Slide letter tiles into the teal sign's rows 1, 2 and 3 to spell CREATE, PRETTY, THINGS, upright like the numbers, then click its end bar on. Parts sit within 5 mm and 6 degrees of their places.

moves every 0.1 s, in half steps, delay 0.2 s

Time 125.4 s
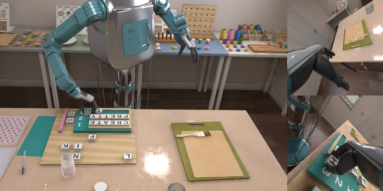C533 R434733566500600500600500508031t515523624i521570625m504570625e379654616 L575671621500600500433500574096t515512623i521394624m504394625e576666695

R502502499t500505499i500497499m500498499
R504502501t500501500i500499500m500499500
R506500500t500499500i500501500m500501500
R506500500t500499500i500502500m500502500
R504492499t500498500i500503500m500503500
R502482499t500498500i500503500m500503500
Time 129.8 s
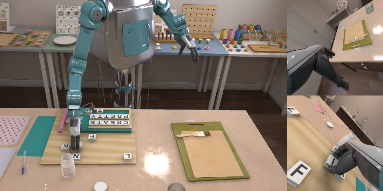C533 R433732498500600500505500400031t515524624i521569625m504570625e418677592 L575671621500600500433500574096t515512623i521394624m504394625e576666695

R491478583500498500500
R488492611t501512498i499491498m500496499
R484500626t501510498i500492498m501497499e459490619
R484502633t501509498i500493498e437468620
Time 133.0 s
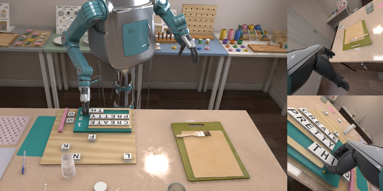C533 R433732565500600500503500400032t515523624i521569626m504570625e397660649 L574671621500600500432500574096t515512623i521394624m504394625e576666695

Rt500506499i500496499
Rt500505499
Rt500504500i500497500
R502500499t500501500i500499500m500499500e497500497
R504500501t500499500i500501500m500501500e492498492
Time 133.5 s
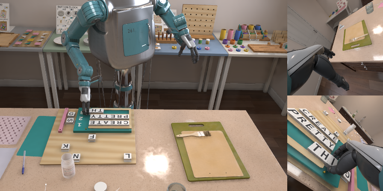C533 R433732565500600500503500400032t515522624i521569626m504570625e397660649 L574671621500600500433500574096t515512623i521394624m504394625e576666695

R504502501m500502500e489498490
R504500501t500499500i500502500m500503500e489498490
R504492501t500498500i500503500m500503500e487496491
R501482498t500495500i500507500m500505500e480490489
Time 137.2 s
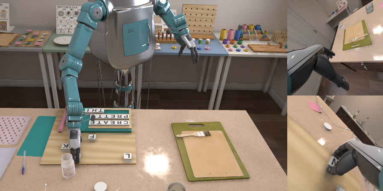C533 R436737481500600500505500400037t515520625i521571626m504572625e415664571 L575671621500600500433500574096t515512623i521394624m504394625e576666695

R500468500t500511498i500493498m500496499
R498456507t501511498i500492499m500495499
R497452521t501512498
R494464553t501513497i499491498
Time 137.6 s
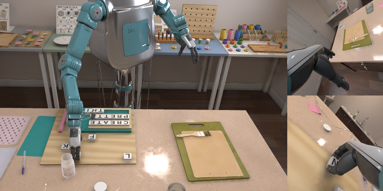C533 R436733481500600500505500400033t515523624i521569625m504571625e411664572 L575671621500600500433500574096t515512623i521394624m504394625e576666695

R490478586t501514497i499491498m500494498
R487492615t501512498i499492498m500495499
R486498632t501510498i500493498
R483502639t500509499i500494499m500496499
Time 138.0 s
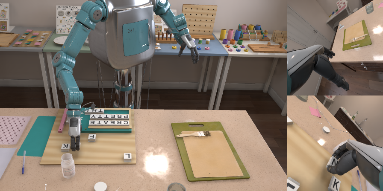C533 R435726492500600500505500400032t515523624i521569626m504571625e402665581 L575671621500600500433500574096t515512623i521394624m504394625e576666695

R483504639t500508499i500495499m500497499e451492619
R483504639t500507499i500496499
R483502639t500506499m500498499
R483502639t500505499i500497499
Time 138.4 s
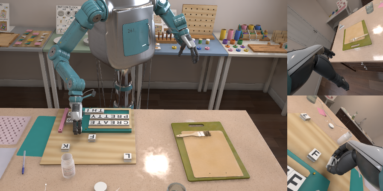C533 R431726523500600499505499400033t515522625i521569626m504571626e389664611 L575671621500600500432500574096t515512623i521394624m504394625e576666695

R483504637t500504499m500499499
R486504624m500498499
R488504603t500507498i500496499
R493508568t500511498i500494499m500496499
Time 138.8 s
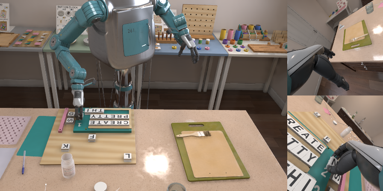C533 R427726552500600500505500400033t515522625i521569625m504571625e387657638 L575671621500600500433500574096t515512623i521394624m504394625e576666695

R497512536t501513498i500492499
R498510515t501515497i500491498m500495499
R499506504
Rt500511498i499492498
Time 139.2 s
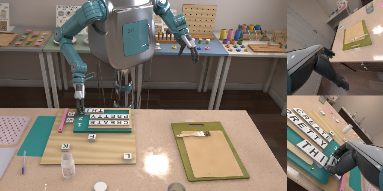C533 R426727564500600500505500400032t515523624i521569626m504571625e389654647 L575671621500600500432500574096t515512623i521394624m504394625e576666695

Rt500510498i499494498
Rt500508499i499494499m500496499
Ri500495499
Rt500507499m501497499
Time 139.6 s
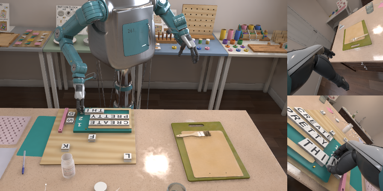C533 R426728565500600500505500400032t515523624i521569625m504571625e389654648 L575671621500600500433500574096t515512623i521394624m504394625e576666695

R500504500i500496499
R500510500t500506499i500497499m500498499
R500516500t500505499
R500520500
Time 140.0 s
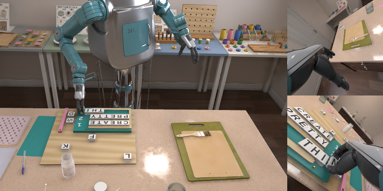C533 R426728565500600500505500400033t515522625i521569625m504571625e389654647 L575671621500600500433500574096t515512623i521394624m504394625e576666695

R504520499t500507498i500496499m500497499
R510512499t500509498i500494499
R519504501t500511498i500493499m500496499
R530500502t500513497i500492498m500495498e510512497
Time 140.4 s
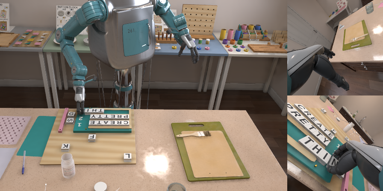C533 R426732565500600500505500400033t515522624i521569625m504571625e391656647 L574671621500600500433500574096t515512623i521394624m504394625e576666695

R532500502t501514497i500492498e504510491
R525500502t501513497e499506488
R513500501t501513498e498502492
Re499500496
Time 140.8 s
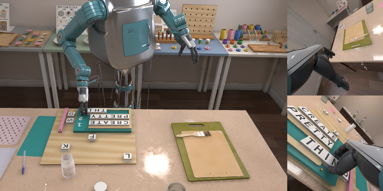C533 R432732565500600500505500400032t515523624i521569625m504571625e392658646 L575671621500600500432500574096t515512623i521394624m504394625e576666695

R502500499
hold
Rt500511498i499494499m500495499
Rt500508498i499495499m500497499
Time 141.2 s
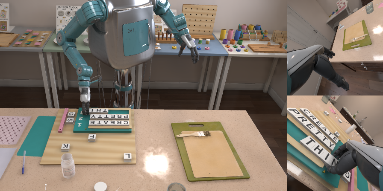C533 R433732565500600500505500400032t515522625i521569625m504571625e392658645 L574670621500600500433500574096t515512623i521394624m504394625e576666695

R502500501t500503500i500498500m500499500e495498495
R504502501t500499500i501500500m500501500e492498492
R506502500t500499500i501501500e491498490
R506500500t500498500i500502500m500503500e491498490
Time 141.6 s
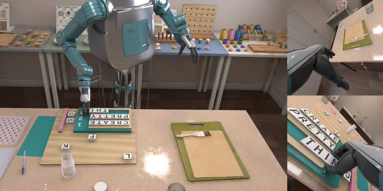C533 R433732565500600500505500400034t515521625i521569626m504571625e391658645 L575671621500600500433500574096t515512623i521394624m504394625e576666695

R504492499t500498500i500503500m500503500e492496494
R500482500t501495500i500506500m500505500e489492497
R498470501500496500500t500496500m500503500e481484497
R496464499500486500500t500498500e474476495
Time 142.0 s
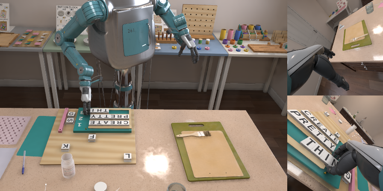C533 R434731565500600500505500400039t515519625i522572626m504574625e390658643 L575671621500600500433500574096t515512623i521394624m504394625e576666695

R491474498500468500500e449456470
R485490498500450500500
R485498498500446500500
R487500497500450500500
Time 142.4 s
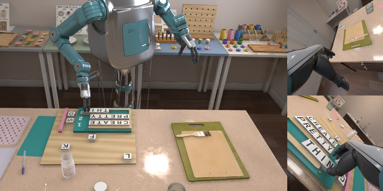C533 R433725565500600500527500404045t515516625i522576626m504576625e379648637 L575670621500600500433500574096t515512623i521394624m504394625e576666695

R487500499502452499500e457446431
R485500500502452499500e476466465
R487500499500452500500e494488491
R487500497500454500500e498496499
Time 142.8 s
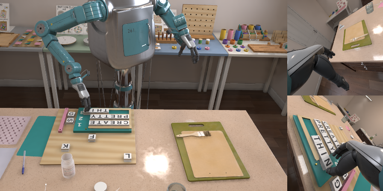C533 R430726565500600501559501420045t515516625i522576626m504576625e370637624 L575671621500600500432500574096t515512623i521394624m504394625e576666695

R487500497500452500500e497498490
R487500497500446500500e495494472
R485500498500440500500e491488459
R483500498500436500500e498500461
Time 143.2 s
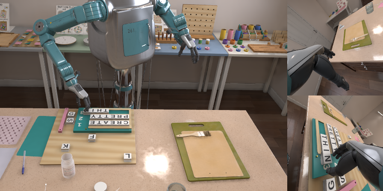C533 R427726564499600500581500441045t515516625i522576626m504576625e370637623 L575671621500600500433500574096t515512623i521394624m504394625e576666695

R482500496500426500500e510526477
R481498497499418498500e521548480
R479498497501414498500e526554472
R479500497502414499500e519532447
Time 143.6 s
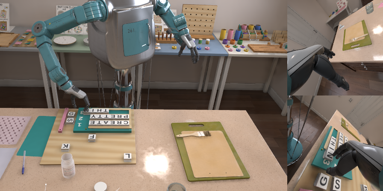C533 R423726564499600499599501487045t515516625i522576626m504576625e370638616 L574670621500600500433500574096t515512623i521394624m504394625e576666695

R478502496501414502500
R476502496501414502500
R477500498501414502500
R479500497501414502500
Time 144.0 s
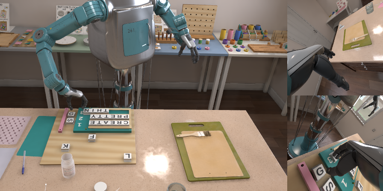C533 R419726563501600499588500548045t515516625i522576626m504576625e373644607 L574670621500600500433500574096t515512623i521394624m504394625e576666695

R478502496501414502500
R478506496501416502500
R479512497500426500500
R483518498500438500500
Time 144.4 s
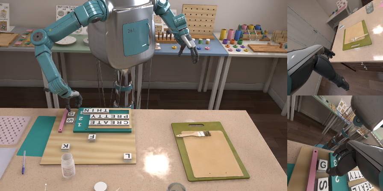C533 R414726562500600500543500590045t515516625i522576626m504576625e375641590 L575671621500600500432500574096t515512623i521394624m504394625e576666695

R489522499500460500500
R496520499500480500500
R498514501500492500500
R500508500
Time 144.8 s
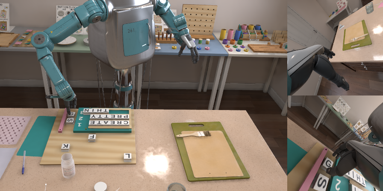C533 R411730562500600500505500600045t515516625i522576626m504576625e379641582 L575671621500600500432500574096t515512623i521394624m504394625e576666695

R500504500
hold
hold
R500514500t500502500i499499500
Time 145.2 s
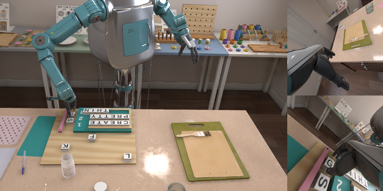C533 R411731562500600500503500600045t515516625i522576626m504576625e380642582 L575671621500600500433500574096t515512623i521394624m504394625e576666695

R502526499m500499500
R502528499
R500522500
R500512500
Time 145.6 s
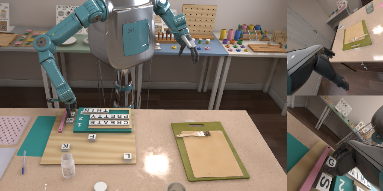C533 R411736562500600500503500600043t515518625i521576626m504576625e382645582 L575671621500600500432500574096t515512623i521394624m504394625e576666695

hold
hold
hold
Re499490488
Re498480478
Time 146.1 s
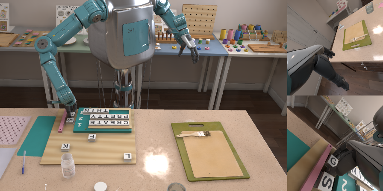C533 R411737562500600500503500600042t515518625i521575626m504576625e383646582 L575671621500600500433500574096t515512623i521394624m504394625e576666695

Rt500503500i500497500m500498500e498478478
R502500499500502500500t500505500i500495500m500495500
R504500501t500505500i500494500
Rt500502500i500498500m500499500
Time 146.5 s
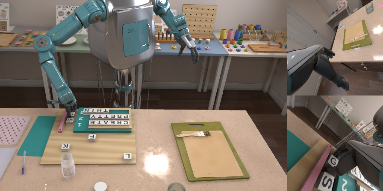C533 R411737562500600500504500600038t515521625i521573626m504573625e382643578 L575671621500600500432500574096t515512623i521394624m504394625e576666695

R502498499t501511497i500493498m500497499
R500486500t501520495i500488497m500495498
R500470500m500494498
R500458500500504500500m501493498
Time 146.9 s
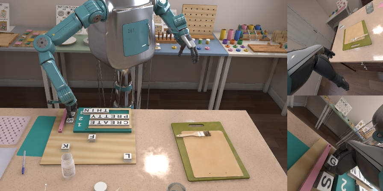C533 R412737562500600500504500600032t516523624i521570625m504572625e382643579 L575671621500600500433500574096t515512623i521394624m504394625e576666695

R500452500500512500500t501516496
R502462501500530500500t501515497i500490498
R507476502500550500500t501514497i500491498m500494498e479474516
R509490502500568500500t501513497i499492498
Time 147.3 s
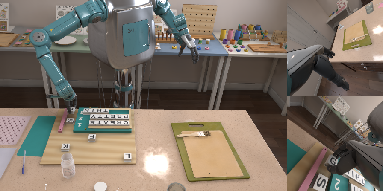C533 R412728562500600500511500599032t515524624i521570625m504572625e379636577 L575671621500600500433500574096t515512623i521394624m504394625e576666695

R509498502500580500500t501512498i499493499m500495499
R509500504500584500500t501511498
R509500504499584498500t501510498i500494499e480530588
R511500503499584498500t501508498m500496498e490548610
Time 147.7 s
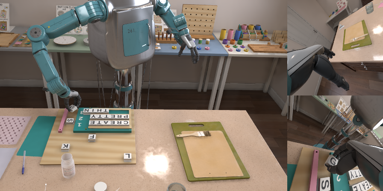C533 R414726562499600500558501581032t515524624i521570626m504572625e374633584 L575671621500600500433500574096t515512623i521394624m504394625e576666695

R511502503500586500500t500507499i500495499m500497499e494534601
R511502503500586500500t500506499i500496499e494512586
R509500502500584500500t500507499
R509500502500584500500
